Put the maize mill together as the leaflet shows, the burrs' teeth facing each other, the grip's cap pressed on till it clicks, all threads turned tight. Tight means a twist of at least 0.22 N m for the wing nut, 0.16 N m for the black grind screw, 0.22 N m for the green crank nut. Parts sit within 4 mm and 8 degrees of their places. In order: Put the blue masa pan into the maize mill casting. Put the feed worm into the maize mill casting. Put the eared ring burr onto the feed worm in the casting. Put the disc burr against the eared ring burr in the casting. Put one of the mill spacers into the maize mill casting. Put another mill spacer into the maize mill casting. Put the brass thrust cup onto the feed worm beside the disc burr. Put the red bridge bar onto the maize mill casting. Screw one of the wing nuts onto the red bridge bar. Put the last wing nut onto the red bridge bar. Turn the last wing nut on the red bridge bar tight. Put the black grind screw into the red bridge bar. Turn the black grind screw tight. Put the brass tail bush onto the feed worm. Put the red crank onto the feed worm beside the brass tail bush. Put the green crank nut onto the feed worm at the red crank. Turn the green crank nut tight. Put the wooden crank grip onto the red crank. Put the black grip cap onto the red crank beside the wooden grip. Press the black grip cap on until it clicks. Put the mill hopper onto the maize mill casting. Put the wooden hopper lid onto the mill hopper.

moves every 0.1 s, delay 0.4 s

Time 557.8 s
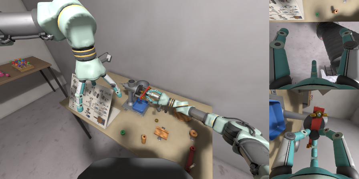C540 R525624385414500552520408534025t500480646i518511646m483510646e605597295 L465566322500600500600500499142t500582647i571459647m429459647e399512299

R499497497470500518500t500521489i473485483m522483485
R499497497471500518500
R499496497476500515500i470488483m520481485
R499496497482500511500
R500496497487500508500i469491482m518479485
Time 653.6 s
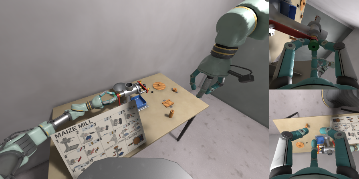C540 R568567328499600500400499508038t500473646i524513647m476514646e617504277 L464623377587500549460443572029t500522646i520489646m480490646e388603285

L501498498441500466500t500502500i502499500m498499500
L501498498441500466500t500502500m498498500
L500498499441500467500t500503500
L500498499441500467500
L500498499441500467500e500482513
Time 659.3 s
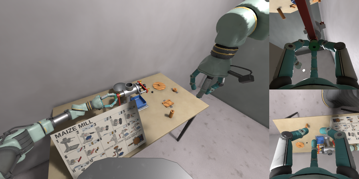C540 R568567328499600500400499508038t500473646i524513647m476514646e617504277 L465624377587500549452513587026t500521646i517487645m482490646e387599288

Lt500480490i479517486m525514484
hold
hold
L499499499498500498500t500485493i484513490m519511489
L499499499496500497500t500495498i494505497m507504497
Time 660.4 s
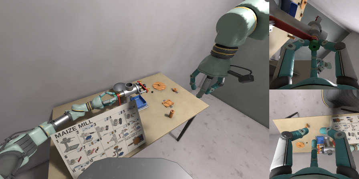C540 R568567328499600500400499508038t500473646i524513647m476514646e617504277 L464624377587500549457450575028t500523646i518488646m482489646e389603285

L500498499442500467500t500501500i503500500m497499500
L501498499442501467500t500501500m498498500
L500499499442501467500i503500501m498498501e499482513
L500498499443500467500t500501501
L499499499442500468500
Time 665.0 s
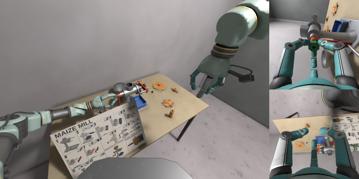C540 R568567328499600500400499508038t500473646i524513647m476514646e617504277 L465624377587500549525587456026t500520646i519490646m482489646e386586295

L499498498561500534500
L499498498561500534500
L499498498561500534500
L499498498560500534500
L500498498560500534500e506513495
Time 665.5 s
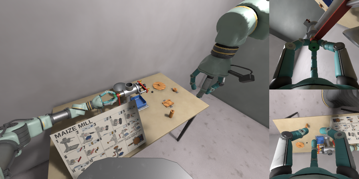C540 R568567328499600500400499508038t500473646i524513647m476514646e617504276 L465624377587500549477588542026t500520646i519490646m482489646e386593291

L500498498557500532500
L500498498541500523500
L500498498522500512500
hold
hold
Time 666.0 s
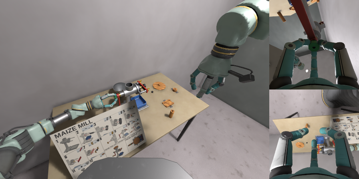C540 R568567328499600500400499508038t500473646i524513647m476514646e617504276 L465624378587500549451506587026t500520646i518490646m481489646e387599287

hold
L499499498498500498500t500486494i485510492m517510491
L499498498496500497500t500495499i495503498m506504498
L500498498492500495500t500501500i501500500m499500500
L500498498487501492500t500502500i502499500m498499500
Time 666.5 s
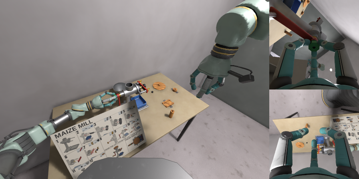C540 R568567328499600500400499508038t500473646i524513647m476514646e617504276 L465624378587500549454464581026t500520646i518490646m481489646e388602286

L500499498472501484500t500503499i502498499m497499499
L500499498457501475500t500504499i502498499m497498499
L500498499445500469500t500505500i504497500m495498500
L501498499441500467500i503498501
L501498499440500466500t500503501m498499501
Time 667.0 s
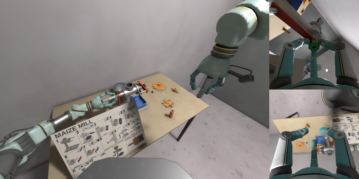C540 R568567328499600500400499508038t500473646i524513647m476514646e617504277 L465624378587500549452476584031t500523646i521489646m480488647e388602286

L501498498440500466500i501499501e499482512
L500498498440500466500
L500498499440500466500
L500499499440500466500
L500499499440500466500
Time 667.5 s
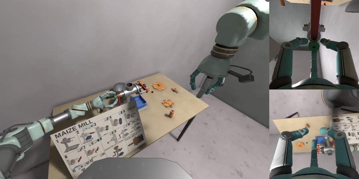C540 R568567328499600500400499508038t500473646i524513647m476514646e617504277 L465624377587500549462562568041t500528646i525486646m475485647e387597289

L500498499440501466500
L500498499440501466500
L500498499440500466500
L500499499439500466500
L501498498439500466500
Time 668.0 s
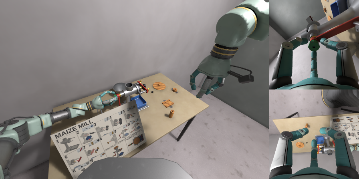C540 R568567328499600500400499508038t500473646i524513647m476514646e617504277 L465624377587500549506599490042t500529647i525486647m475485647e386590293

L500498498440500466500e506483514
L500498498440500466500
L500499499440500466500
L501499499440500466500
L501498499440500466500
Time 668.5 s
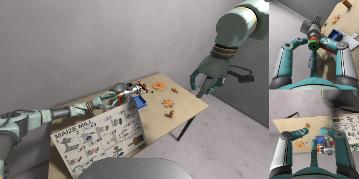C540 R568567328499600500400499508038t500473646i524513647m476514646e617504277 L465624377587500549544542421042t500529647i525486647m475485647e387583297

L500498499440500466500
L500498499443500467500
L500499499459500477500
L500499499478500488500
hold
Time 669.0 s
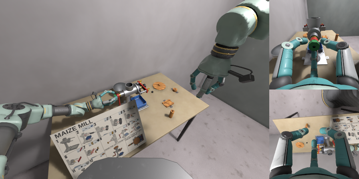C540 R568567328499600500400499508038t500473646i524513647m476514646e617504276 L465624377587500549541445427042t500529647i525486647m475485647e389576301

hold
hold
L500498498503500501500t500496500i496502500m504503500
L500498498505500502500t500495500m505503500
L500499498508500504500t500495500i495503500m505503500
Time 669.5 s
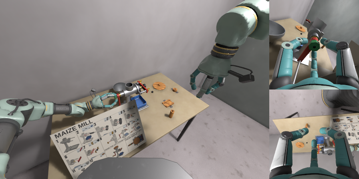C540 R568567328499600500400499508038t500473646i524513647m476514646e617504276 L465624377587500549522411461042t500529647i525486647m475485647e391573304

L500499499512500507500t500495500i495503500m505503500e503501502
L500499499526500515500t500495500i495503500m504502500
L500499499542500524500t500495498i494503497m507504497
L500499499553500530500t500487494i485509491m517509490
L500498499558500533500t500483491i478514486m524512486
L499498499559500533500t500485493i481512489m521509488
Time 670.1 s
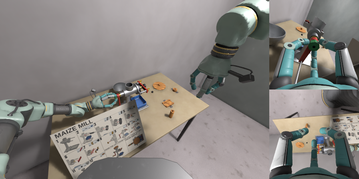C540 R568567328499600500400499508038t500473646i524513647m476514646e617504276 L465624377587500549526415454031t500524647i520488647m480489647e390574303

L499498499560500533500i481512489
L499498499560500533500t500485493i481513488m522509488
L499498499560500533500i480514488e499514492
L499498498559499533500m523509488
L499498498559499533500
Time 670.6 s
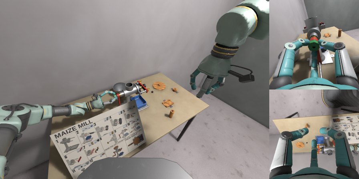C540 R568567328499600500400499508038t500473646i524513647m476514646e617504276 L465624377587500549548481414026t500521646i518488646m481491646e388578300

L499498498559500533500
L499498498559500534500
L499498498559500534500
L500498498560500533500
L500498498560500533500m523508488e502513493
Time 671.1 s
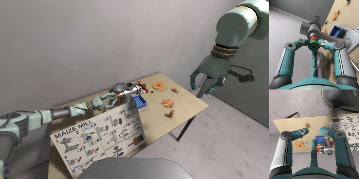C540 R568567328499600500400499508038t500473646i524513647m476514646e617504276 L465624377587500549534572439026t500521646i518489646m482491646e386585296

L500498498559500533500
L500499497559500534500
L500499497559500534500
L500499497559500533500
L500499498559500533500
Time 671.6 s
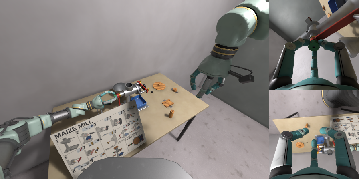C540 R568567328499600500400499508038t500473646i524513647m476514646e617504276 L465624378587500549489597520026t500521646i519489646m482491646e386591292

L500499498559500533500
L499500498556500532500
L499500498540500523500m523507488
L499500498522500512500
hold
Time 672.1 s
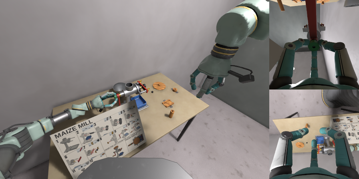C540 R568567328499600500400499508038t500473646i524513647m476514646e617504276 L465623378587500549454534582026t500521646i519489646m482490646e387597288

hold
hold
hold
L500499499500500500500
hold
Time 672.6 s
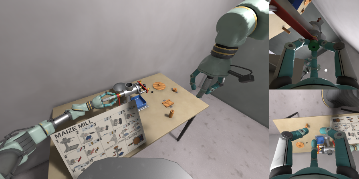C540 R568567328499600500400499508038t500473646i524513647m476514646e617504277 L465623378587500549453474584026t500521646i519489646m482490646e388602286

hold
hold
L500499499500500500500
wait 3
R489502506502497503500t500504500i495498500m504498500 L499499498497500499500t500489495i486510492m516506492
R477506513504493505500 L499500498495500497500t500497499i496503498m505501498
R462511522507488509500t500504500i495498500 L499500498492500495500t500501500i500499500m499500500
R453515527510485511500t500504500i495497500m504498500 L499500499487500493500t500502500i501498500m498499500
R447516531512483512500t500504500i495497500m504498500 L499500499473500485500t500503500i502498500m497499500
R446517532513483512500t500504500i495497499m504498500 L500499499458500476500t500504500i504498500m496498500
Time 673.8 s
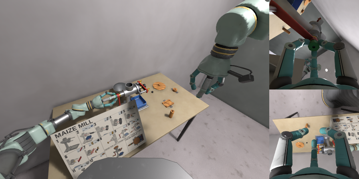C540 R568567328499600501400499508037t500474646i523513647m477514646e617504277 L465623378587500549453474584026t500521646i519489646m482490646e388602286

R446516532513483512500t500504500i495497499m504497500 L500498498447500469500t500505500i504498500m495497500
R446517532514483512500t500504500i495497500m504497500 L500497498442500467500
R445517532515483511500t500504500m504497500e479521531 L501498498441501467500m498498500
R445517532516484510500t500504500i496498500m504498500e477521530 L501498499441501467500
R445517532516484510500t500504500i495497500m504498500e475523530 L500498499441500467500
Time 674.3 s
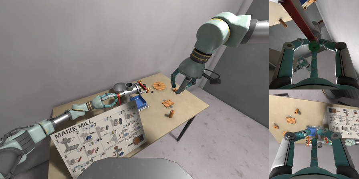C540 R548573340484598512402485486022t500481646i515509647m483510646e612510288 L465624378587500549451506587034t500525646i522487646m478488647e388600287

R446517532517485510500t500504500i495497500m504498500 L500498499441500467500
R446517532518485509500t500504500i495497500m504497500 L500498499441500467500
R446517532519485509500t500505500i496498500m504497500 L501498499441500467500
R446517532519486508500t500505500m504497500 L501498499441500467500
R445517532519486508500t500505500m505497500 L501498498441500467500e504483513
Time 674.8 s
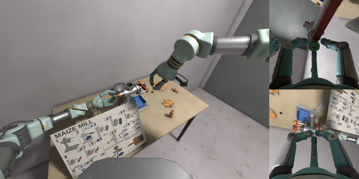C540 R525580355465590525412477459009t500487646i509505647m488507647e604518301 L465624377587500549476587543042t500529646i525486646m475485647e386593290

R445517532520487507500t500502499i496497498m503498498 L501499498442500467500
R445518533521487507500t500505498i493495496m506497497 L501498499442500466500
R446518533521488507500t500505497m506497496 L501499499441500467500
R447519533521489507500e456538519 L501498499441500467500
R447520533519491506500e452539516 L501498499441500467500
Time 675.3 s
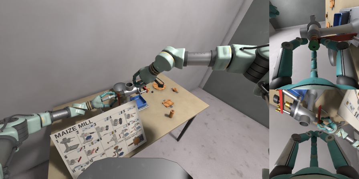C540 R501588369448577537426480436000t500492647i506504648m492504648e592530312 L465624377587500549522589460042t500529646i525486646m475485647e386587294

R449523532516493504500m506497497e447537513 L501498498441500467500
R457522527 L501498498441500467500
R468519520506499501500 L501498498441500467500
R482511512 L501498499441500467500
Rt500504498i494496496 L502498499444500468500e512487513
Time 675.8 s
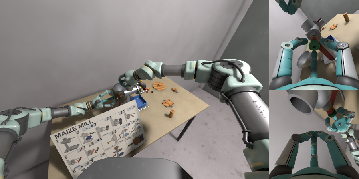C540 R477596384434559546440495420000t500492647i505504648m493504647e575545320 L465624377587500549549510413042t500529646i525486646m475485647e388580298

Ri494497496 L502498499460500477500
hold
R501499497500500500500
hold
hold
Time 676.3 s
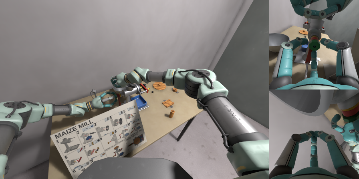C540 R464603393431554549443501418000t500492647i505503648m493504647e561555323 L465624377587500549531422445042t500529646i525486646m475485647e391574302

hold
hold
Rm505497497
R503498496 L502498498
R504498495
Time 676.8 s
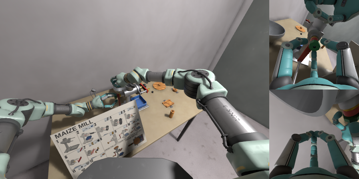C540 R464603393431554549443501418000t500492647i505504647m493504647e560555323 L465624377587500549522411460042t500529646i525486646m475485647e391573304

Rt500503498
L501498498
hold
hold
Lm501501500
L501498499502500501500t500491500i496502500m504503500
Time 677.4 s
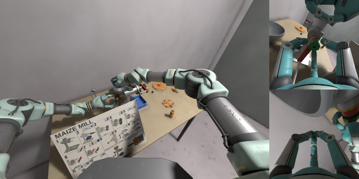C540 R465603393431554549443501418000t500492647i505504647m493503647e561555323 L465624377587500549522411460042t500529646i525486646m475485647e391573304

Ri495497497 L501498499504500502500
L501498499507500504500t500496500m504503500
L501498498512500507500i496502500m504502500
L501499498526500515500m504502500
L502499498541500524500i501500500m502501500
L502498499553500530500t500492497i492505496m509505496
R501498497 L501498499557500532500t500486494i484510492m515508492
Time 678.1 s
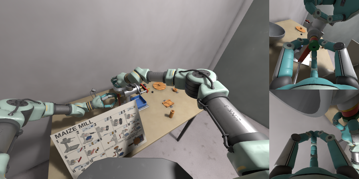C540 R465603393431554549443501418000t500492647i506503647m493503647e561555323 L465624377587499549524413457032t500522647i521488646m478488647e391573303

L501498499558500532500t500481491i478513487m522512486
L500498499558500532500t500485494i482512490m519509490e498515492
L500498499558499533500t500486494m519508490
L500498498558499533500m520507490
Rm504497497 L500497498558500533500t500484493i481514489m522508489
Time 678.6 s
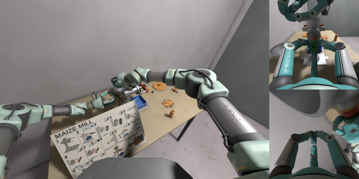C540 R465603393431554549443501418000t500492647i506503647m493503647e561555323 L466624377587500549545461420027t500521646i519488646m481491646e389577300

L500497498558500533500t500483492i479516487m524509487e501513495
L501497498558500533500t500481490i477517485m526510484
L501497498558500532500m526510485
L501497498558500532500t500482491i478516486
L501498498558500532500
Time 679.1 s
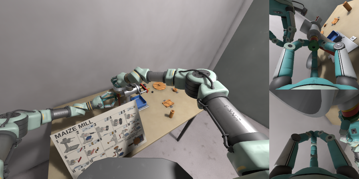C540 R465603393431554549443501418000t500492647i506503647m493503647e561554323 L465624377587500549541554427026t500520646i518488645m481491646e387584296

L501498498559500533500m525509486
Rt500503498 L501498498558500533500
Ri495498497 L501498498558500533500
L501498497558500533500
L501499497558500533500
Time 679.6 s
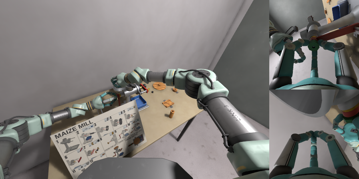C540 R465603393431554549443501418000t500492647i505503647m492503646e561555323 L465624377587500549502600498025t500520645i518488645m482491646e386590292

L501499497558500533500m525508486
L501499497558500532500e506514496
L501499498558500532500
L501500498558500533500
L501500498555500531500
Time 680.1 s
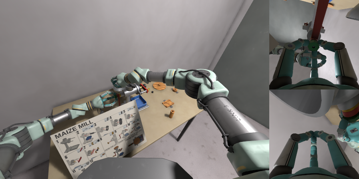C540 R465603393431554549443501418000t500492646i505504647m492503646e561555323 L465624377587500549460558571026t500520645i518488645m482491646e387596288

L501500498539500522500
L501500498521500512500
hold
Li479517486m526507486
hold
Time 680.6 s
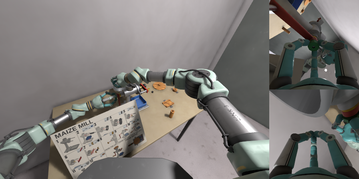C540 R465603393431554549443501418000t500492646i505504647m492503646e561555323 L465623377587500549454466582026t500520645i519488645m482491646e389602285

hold
L501498499500500500500
hold
hold
L501499499
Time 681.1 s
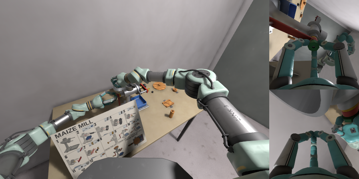C540 R465603393431554549443501418000t500492646i505504647m492503646e561555323 L465623377587500549458446573026t500520645i519489645m482490646e389604285

L501499499499500499500t500489495i485510493m515505493
L501500498497500498500t500498499i497502499m503501499
L501501498494500497500t500501500i501500500m499500500
L501501498491500495500t500502500i502499500m498499500
L501500498483500491500t500503500i503498500m497498500
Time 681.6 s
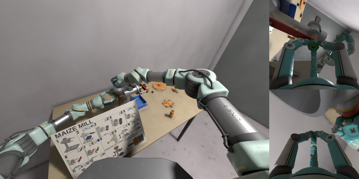C540 R465603393431554549443501418000t500492646i505504647m492503646e561555323 L465623377587500549458446573026t500520645i520489646m483489645e389604285

L501499498468501482500t500504500i504497500m496497500
L502498498453501473500t500505500i502498500m495497500
L501498499443500468500i501499500
L501498499440500466500
L501498499440500466500
